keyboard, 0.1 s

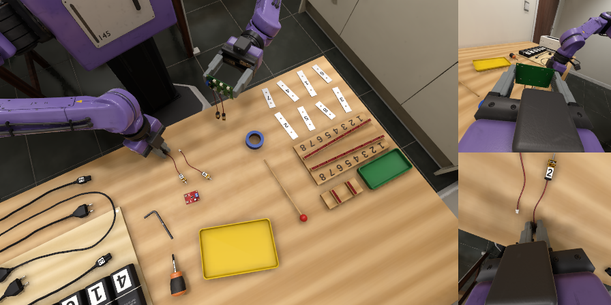R -213 619 219, 18 98 -10, -47 0 -88, 12. L -31 466 340, -53 0 -85, -85 0 53, 74. Camera 634, -3 95 33, 100 3 0

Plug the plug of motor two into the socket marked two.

L> x10
